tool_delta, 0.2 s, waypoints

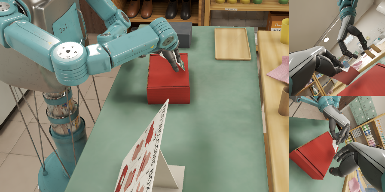R 60 670 1019, 28 96 3, 4 -5 100, 31, tips 15 24 124, 21 70 126, 4 70 125. L 28 665 1111, 82 57 -6, -57 82 5, 0, tips 15 -40 123, 25 -45 124, 5 -50 125. Base. Camera 1690, -5 62 78, 100 7 0

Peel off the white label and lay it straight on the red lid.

R500500500t500500500i500500500m500500500 L505497498500504505501t507489497i494509496m500504498 B500500500
